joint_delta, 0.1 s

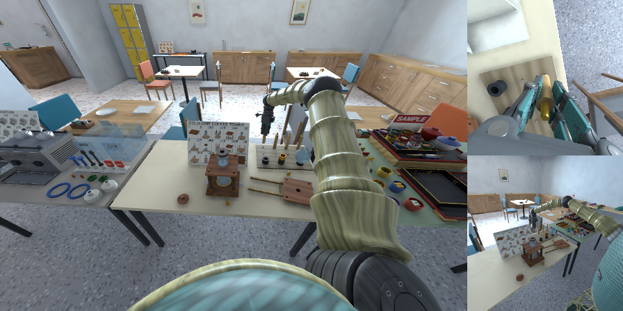R joints 112 39 15 50 -33 -62 -45, 887 -680 160, 1 -1 -100, 49 -87 1, 20. Torso joints 634. Base. Head -27 41. Camera 126 -39 771, 67 -34 -66, -45 -89 0

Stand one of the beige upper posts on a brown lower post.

R525499492514497492506480 B500500500
